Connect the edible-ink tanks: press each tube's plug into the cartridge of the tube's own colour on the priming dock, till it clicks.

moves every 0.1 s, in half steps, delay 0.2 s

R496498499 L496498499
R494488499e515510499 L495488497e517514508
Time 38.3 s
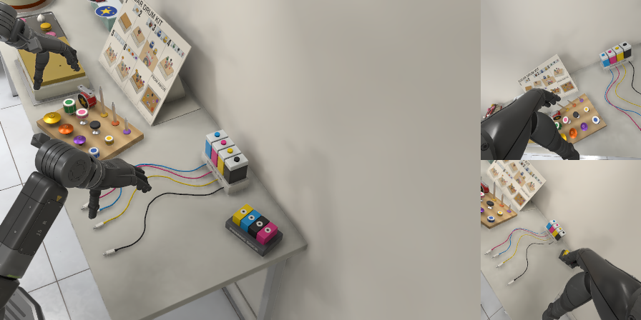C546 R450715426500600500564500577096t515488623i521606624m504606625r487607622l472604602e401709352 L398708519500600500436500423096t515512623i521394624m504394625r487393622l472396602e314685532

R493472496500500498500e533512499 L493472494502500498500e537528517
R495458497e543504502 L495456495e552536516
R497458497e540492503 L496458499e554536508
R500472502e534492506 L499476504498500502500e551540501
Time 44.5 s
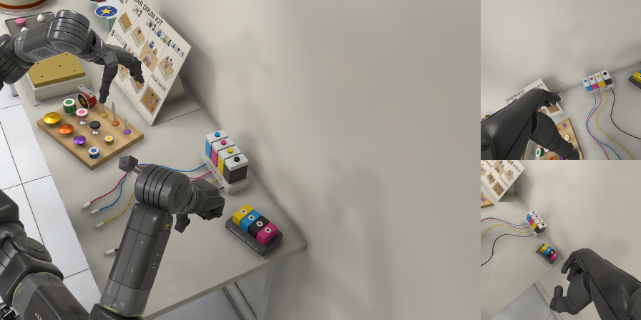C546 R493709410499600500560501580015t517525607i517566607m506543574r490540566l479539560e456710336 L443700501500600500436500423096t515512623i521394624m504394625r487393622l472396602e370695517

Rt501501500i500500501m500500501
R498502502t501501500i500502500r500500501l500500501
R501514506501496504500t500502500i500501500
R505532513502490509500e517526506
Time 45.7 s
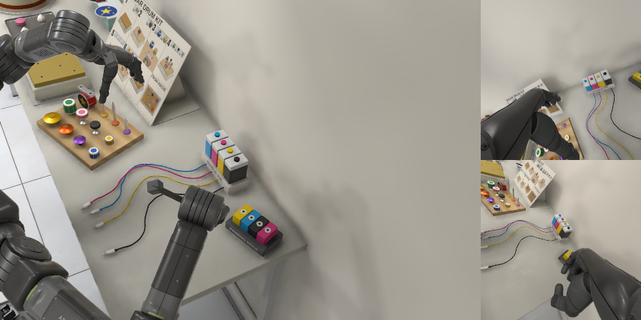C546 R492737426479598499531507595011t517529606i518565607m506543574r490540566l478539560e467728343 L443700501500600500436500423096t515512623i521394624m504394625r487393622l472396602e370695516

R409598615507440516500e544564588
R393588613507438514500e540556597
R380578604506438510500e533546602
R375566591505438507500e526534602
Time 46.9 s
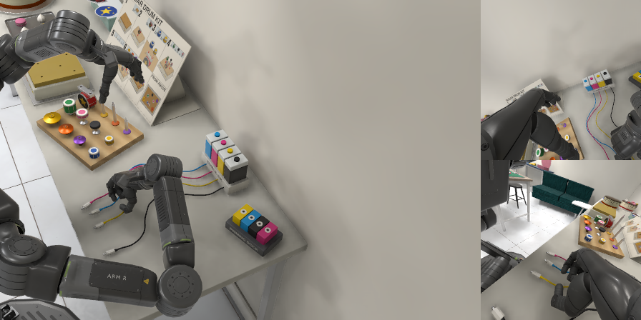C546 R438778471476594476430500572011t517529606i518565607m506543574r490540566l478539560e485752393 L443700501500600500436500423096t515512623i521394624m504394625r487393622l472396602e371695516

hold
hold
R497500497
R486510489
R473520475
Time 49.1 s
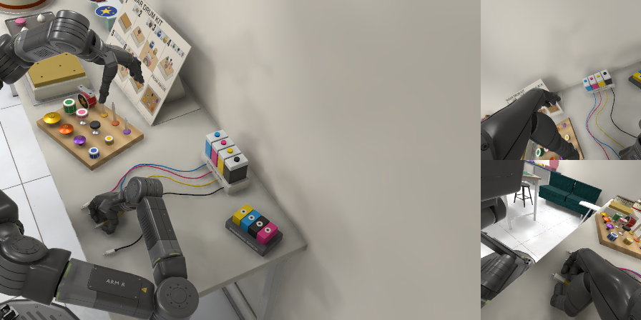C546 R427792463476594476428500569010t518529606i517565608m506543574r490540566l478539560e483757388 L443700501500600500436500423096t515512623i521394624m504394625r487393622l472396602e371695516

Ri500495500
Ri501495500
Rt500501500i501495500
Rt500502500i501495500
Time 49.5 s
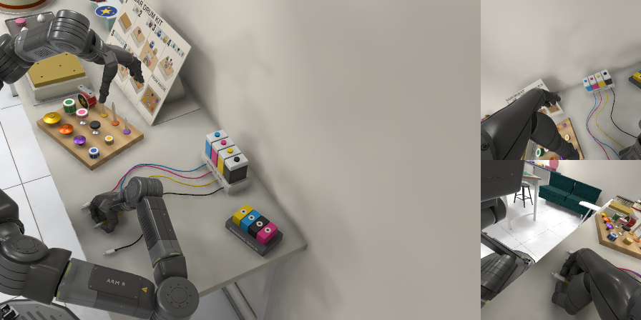C546 R427792463476594476428500569004t518533606i518560608m506543574r490540566l478539560e483757388 L443700501500600500436500423096t515512623i521394624m504394625r487393622l472396602e370695516

Rt500503499i500496498r500500499
Rt501513493i502488492m500500497r500500497l501501498
Rt502521486i504481485
Rt503522485i505480484m500500497r500500497l501500497
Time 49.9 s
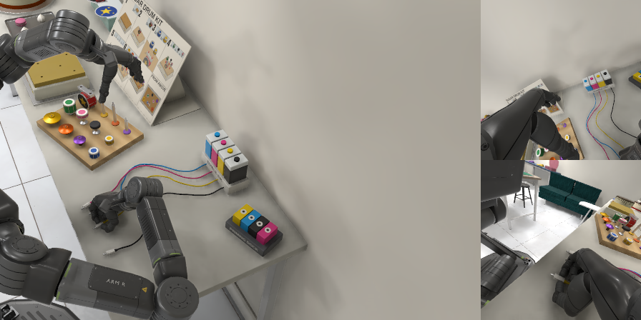C546 R427792463476594476428499569001t518534606i519557608m506543574r490540566l478539560e483757388 L443700501500600500436500423096t515512623i521394624m504394625r487393622l472396602e370695516

Rt503521487i503480486m500500497r500500497l501500497
Rt503523486i504478484m500500497r500500497
R498498500t503520488i505480487m500500497r500500497l500500498
Rt503522486i505478485m500500497r500500497l500500498
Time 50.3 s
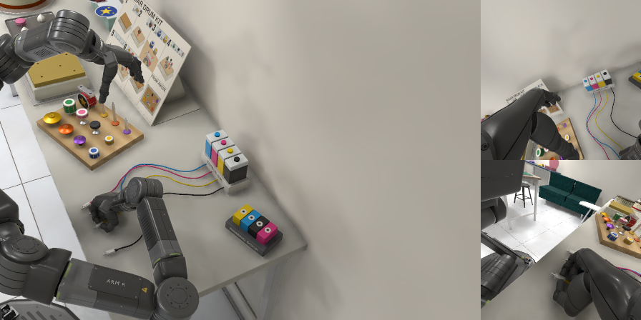C546 R427792463476594476428500569000t518536605i519556607m506543570r490540562l479539556e483757388 L443700501500600500436500423096t515512623i521394624m504394625r487393622l472396602e370695516

R498496500t503522485i505478484m500500497l500500498
R500484498505498497500m500500497r500501497l500501498
R502466498510498492500t503521486i505480485m500500497l500501498
R511444498519496488500t503517490i504483489m500500497r500501498l500501498
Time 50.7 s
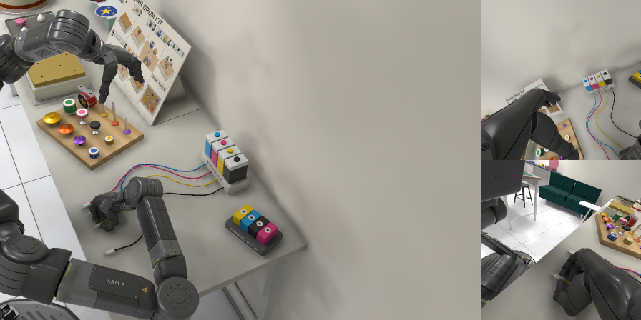C546 R427792463476594476428500569000t518536605i519555607m506543566r490540559l479540554e483757388 L443700501500600500436500423096t515512623i521394624m504394625r487393622l472396602e370695516

R523432499526496485500t502513493i503487492m500500497r499501498l500501498e508462475
R545436500531494482500t501510495i502490494m500501498
R567448503533494481500r499501499l500501499
R585462505533494479500m500502500r500502500
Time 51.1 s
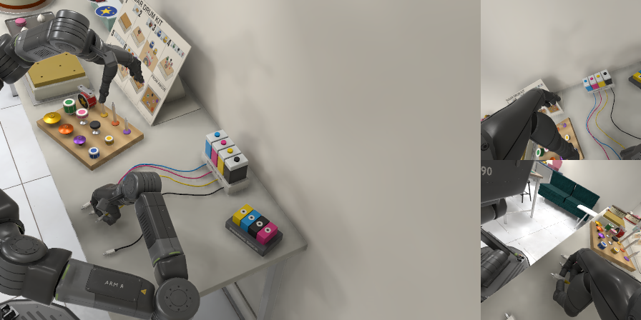C546 R431782463485598489426496567000t518536606i519556608m506544562r490541556l478541551e484753385 L443700501500600500436500423096t515512623i521394624m504394625r487393622l472396602e370695516

R591470504533494479500
R593474504533494479500
R593474504535494479500
R597474505535494479500
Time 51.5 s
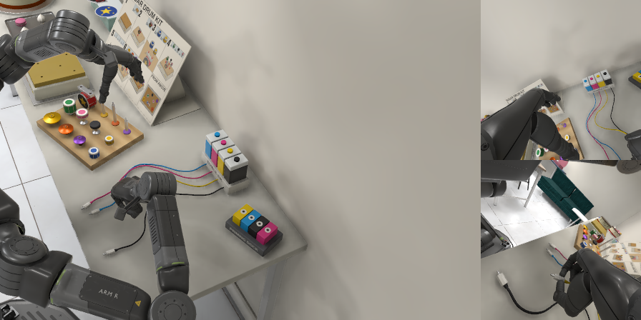C546 R448775465498599511422492563000t517536606i519556608m506545562r490543556l478542551e483748375 L443700501500600500436500423096t515512623i521394624m504394625r487393622l472396602e371695516

R595474505535494479500
R595476507533494479500
R593476506533494479500
R595476507535494479500
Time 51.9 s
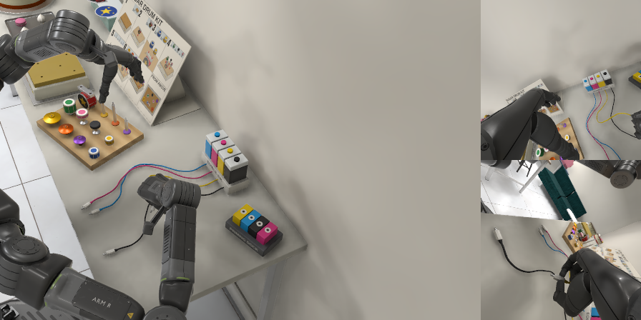C546 R468770467511593534419488557000t517536606i519556608m506546562r490543556l478542551e481745366 L443700501500600500436500423096t515512623i521394624m504394625r487393622l472396602e370695516

R595476505535496479500e491492477
R595476505534496477500
R597476505534494477500
R597478507536494477500
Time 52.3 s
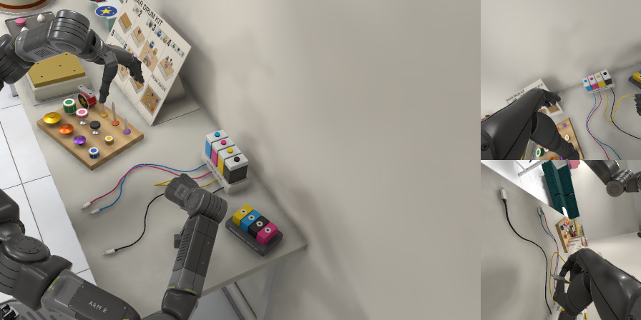C546 R487765469521581555415487551000t517536606i519556608m506546562r490543556l478542551e479744361 L443700501500600500436500423096t515512623i521394624m504394625r487393622l472396602e370695516

R595482507535494479500
R591486506535494479500
R587496505533494479500
R577514505531496478500
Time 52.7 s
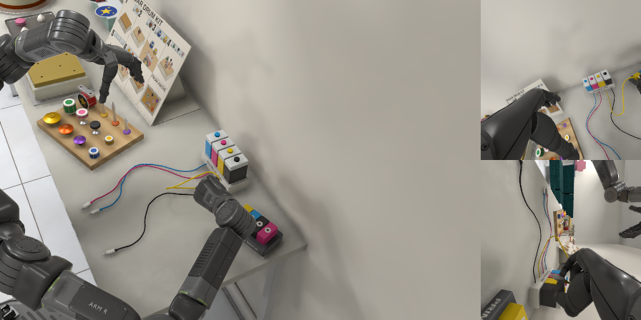C546 R507761471528562573411488545000t517536606i519556608m506546562r490543556l478542551e479746362 L443700501500600500436500423096t515512623i521394624m504394625r487393622l472396602e370695516

R565530504531496480500
R546536504526496483500t503512494i503488493
R532532503519498488500t503511495i502490494
R514516501
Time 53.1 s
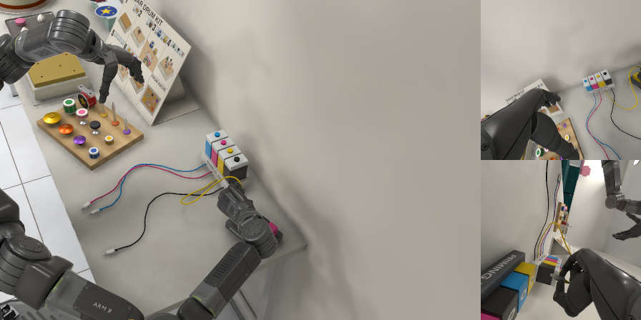C546 R522764472532541586408490539000t517536606i519556608m506546562r490543556l478542551e479753366 L443700501500600500436500423096t515512623i521394624m504394625r487393622l472396602e370695517

R504504501503500497500
hold
hold
hold
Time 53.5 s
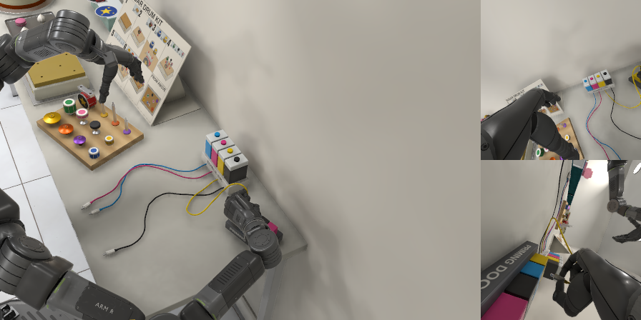C546 R525767473533534588408491538000t518536606i519556608m506546562r490543556l478542551e479757369 L443700501500600500436500423096t515512623i521394624m504394625r487393622l472396602e370695517

R494504499500500490500
R490512498500500482500e492514492
R490514498500500484500e493516494
R494512499
R498510500
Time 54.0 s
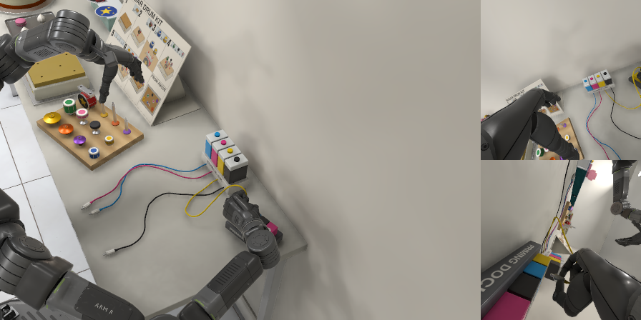C546 R525768473535532588407497538000t518536606i519556608m506546562r490543556l478542551e478758368 L443700501500600500436500423096t515512623i521394624m504394625r487393622l472396602e370695517

R498508500
R498506500
R498506500t502512494i502488493
R498506500t503514492i503486491e499512506
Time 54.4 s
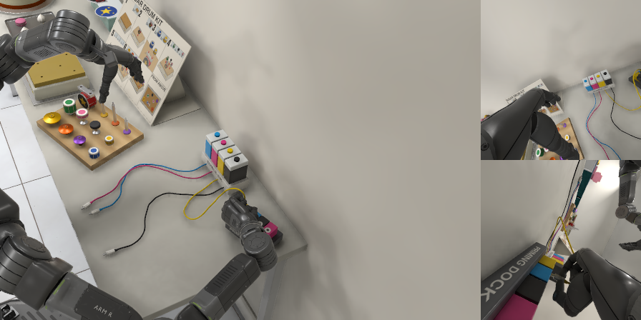C546 R524770473536531588407500538000t518536606i519556608m506546562r490543556l478542551e478760368 L443700501500600500436500423096t515512623i521394624m504394625r487393622l472396602e370695517

Rt503517490i503484489
Rt503519488i502481486
Rt504521486i504480485
Rt505523484i505478483
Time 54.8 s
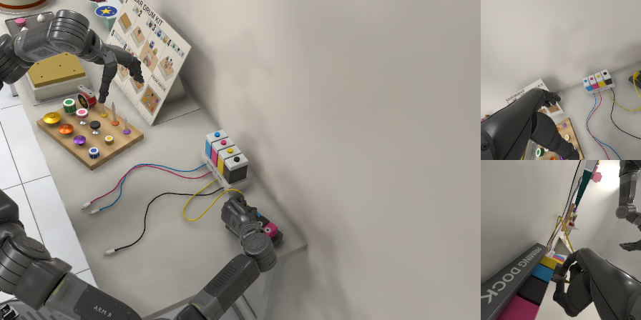C546 R524771473536531588407500538000t518536606i520556608m506546562r490543556l478542551e477761368 L443700501500600500436500423096t515512623i521394624m504394625r487393622l472396602e370695516

R498506500
R498510500
R500516500
R500522498
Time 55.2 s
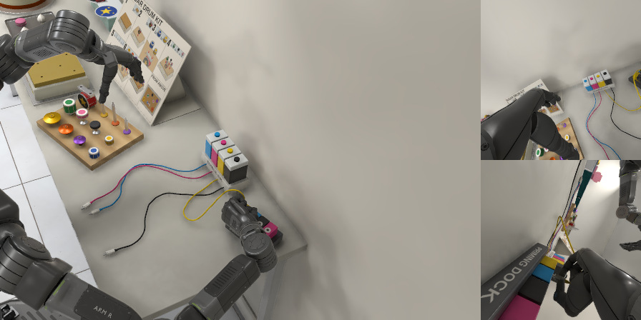C546 R525771473536531588407500538000t517536605i519556608m506546562r490543556l478542551e477761368 L443700501500600500436500423096t515512623i521394624m504394625r487393622l472396602e370695516

R500522498
hold
hold
R500516500
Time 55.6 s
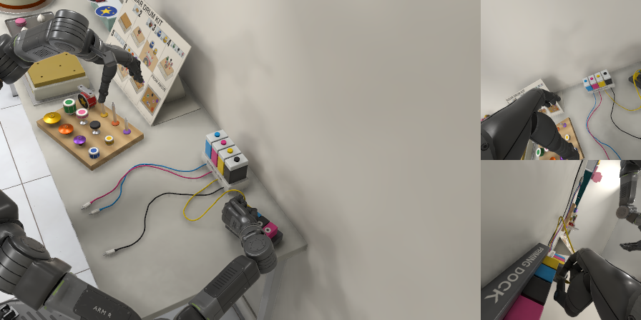C546 R525772473536530588407500538000t517537605i519556608m506546562r490543556l478542551e477762368 L442700501500600500436500423096t515512623i521394624m504394625r487393622l472396602e370695516

hold
hold
R498504500
R496498499
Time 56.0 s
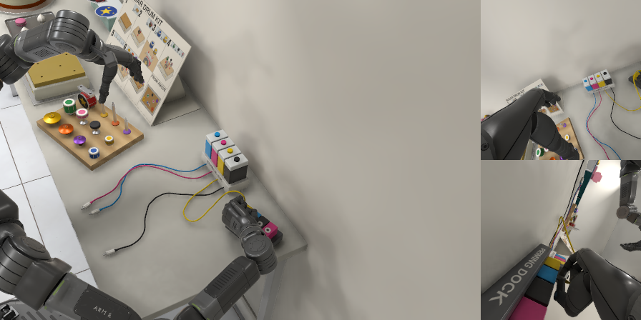C546 R525773473536530588407500538000t517537605i519556608m506546562r490543556l478542551e477762369 L443700501500600500436500423096t515512623i521394624m504394625r487393622l472396602e371695516

R494494499
R494492501
hold
R494492499t504521486i505479484
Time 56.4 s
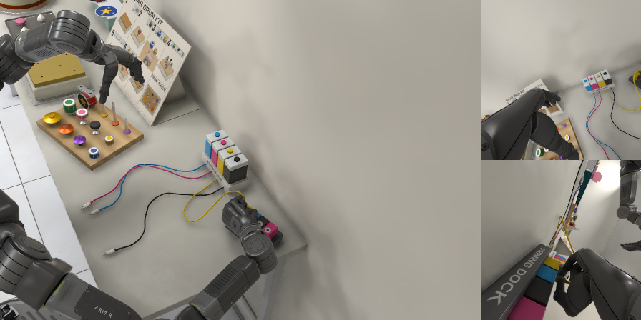C546 R525773473536531588407500538000t518537605i519556608m506546562r490543556l478542551e477762368 L443701501500600500436500423096t515512623i521394624m504394625r487393622l472396602e371695516

Rt503517490i504483488
Rt503519488i504481486
Rt504522486i505479484
R496494499t502512494i503488493
R496498499t499500500i500499500
Rt500499500i500501500
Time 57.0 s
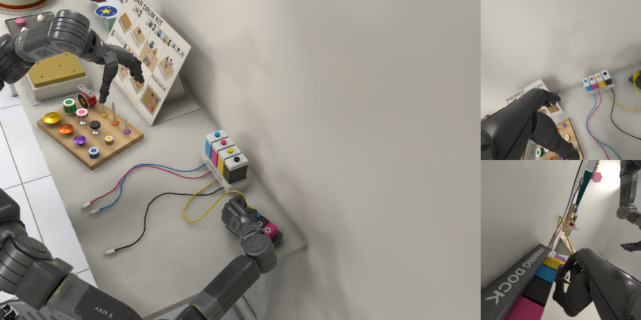C546 R525772473536531588407500538000t519536606i519555608m506546562r490543556l478542551e477762368 L443700501500600500436500423096t515512623i521394624m504394625r487393622l472396602e370695517

Rt500499500i500502500
R493496494t501499499i500502499
R488490481498502502500t500498499i500503499
R478482460495502505500t500492500i499509500m500499504r500499504l500499503e488486461
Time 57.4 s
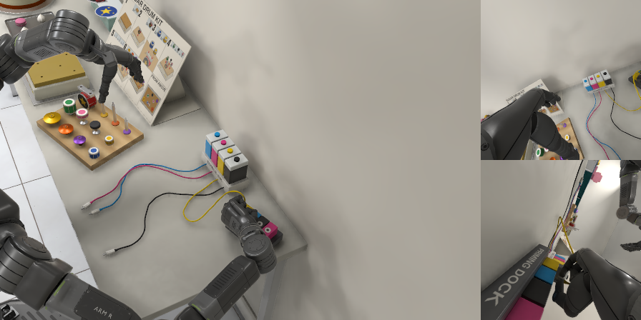C546 R524772472536531588407500538002t518534607i518557609m506546562r490543556l478542551e477762368 L443700501500600500436500423096t515512623i521394624m504394625r487393622l472396602e370695517

R469474444490504508500t499493500i499508500m500499506e482474443
R452472450485506513500t499497500i499505500r500498507l501498506e483464441
R433470471477508519500m500500506r500500504l500499503e486448446
R419472494472510523500m500500505r500501503l501498503
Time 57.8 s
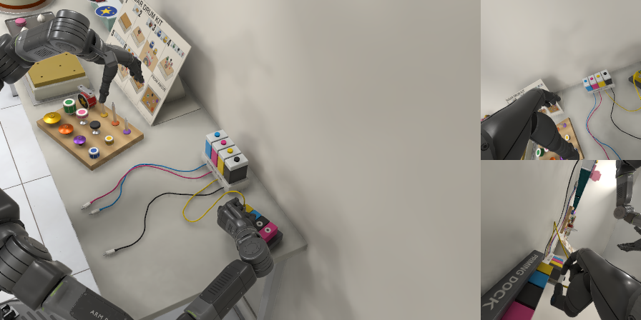C546 R521770466536535586408499539012t518528606i518564608m506545565r490542559l478541553e475758360 L443700501500600500436500423096t515512623i521394624m504394625r487393622l472396602e370695516

R418474508470512524500m500499505r500500502l501499503
R418478517470512526500
R419478521470510526500
R421478521470510526500m500500501r500499501l500500501
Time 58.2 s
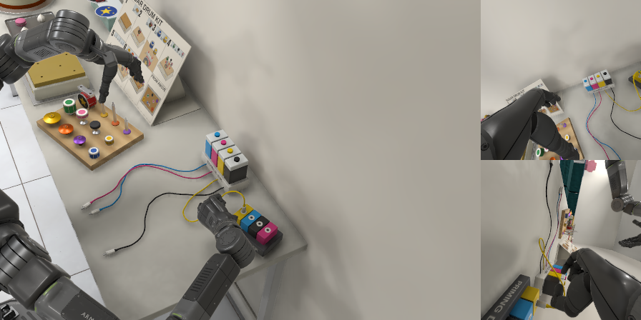C546 R507766463536554576411494546012t518528606i517566608m506544572r490542563l479539557e473748352 L443700501500600500436500423096t515512623i521394624m504394625r487393622l472396602e370695517

R421478521470512526500r500499501l500500501
R419480521469512528500
R419482521469512528500r500500501
R419488521470512526500r500500501
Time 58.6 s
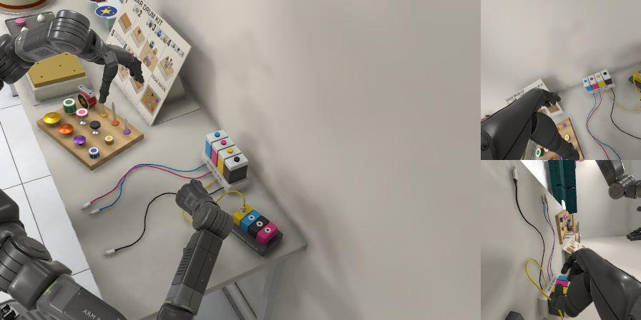C546 R492763466530574561417489554011t518528606i517566608m506543574r490541565l479539559e476747356 L443700501500600500436500423096t515512623i521394624m504394625r487393622l472396602e370695516

R421494521470512526500
R421498521470512526500
R421502523470512526500
R419506523470512526500
